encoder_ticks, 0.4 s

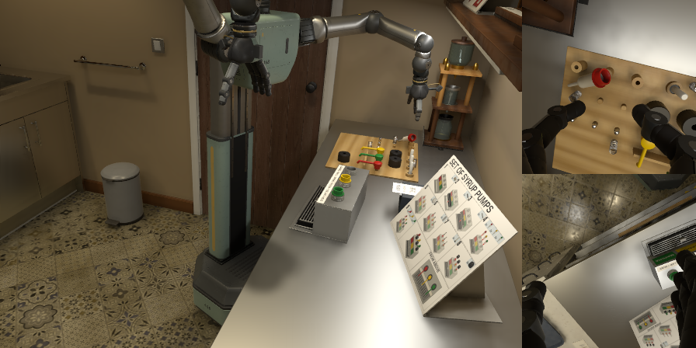R joints -10 139 6 94 -76 48 18, 449 -498 1319, 0 0 -100, 0 100 0, 126, tips 0 -75 145, 23 74 147, 0 74 147, -23 74 147. L joints 109 64 -120 85 -80 -1 -128, 526 533 1055, 2 18 -98, 53 -83 -14, 47, tips 0 33 145, 23 -103 129, 0 -32 147, -23 -102 129. Torso joints 857. Base. Camera 1213 -1284 1626, -59 67 -44, 74 67 3
1935,3635,2114,3121,1185,2590,2252,126,0,-75,145,23,74,147,0,74,147,-23,74,147,3286,2772,685,3017,1137,2034,594,47,0,33,145,23,-103,129,0,-32,147,-23,-102,129,857,0,0,2048

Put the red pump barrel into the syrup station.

1936,3635,2114,3122,1185,2590,2251,126,0,-75,145,23,74,147,0,74,147,-23,74,147,3245,2700,649,2922,1131,2074,399,48,0,33,145,23,-102,130,0,-32,147,-23,-103,129,857,0,0,2048
